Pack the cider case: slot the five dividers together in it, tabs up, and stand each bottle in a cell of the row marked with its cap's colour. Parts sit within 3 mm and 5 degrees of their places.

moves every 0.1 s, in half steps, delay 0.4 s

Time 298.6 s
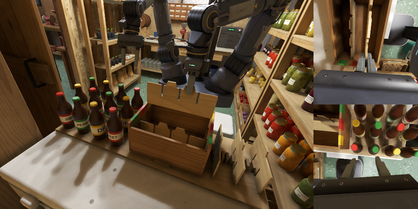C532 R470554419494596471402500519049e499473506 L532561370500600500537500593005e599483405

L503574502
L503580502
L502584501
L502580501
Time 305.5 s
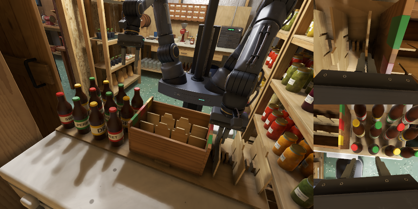C532 R470554419494596471402500519049e499473506 L564599348502600500407502537005e598489397

L502396501
L501390503
L501388503
L495394504
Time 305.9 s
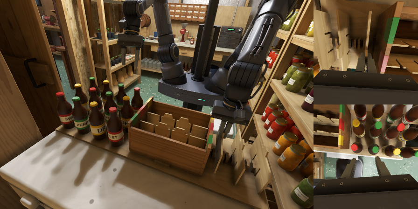C532 R470554419494596471402500519049e499473506 L564590348502600499407502537005e600487399

L478412511
L455432518
L430462530
L411486539
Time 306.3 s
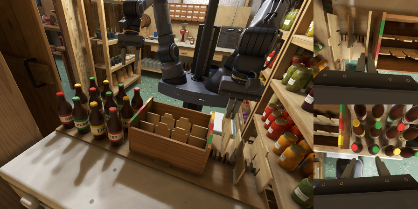C532 R470554419494596471402500519049e499473506 L564568348502600499407502537005e605481407

L402500543499500502500
L400502542501500503500
L398502541
L397502543
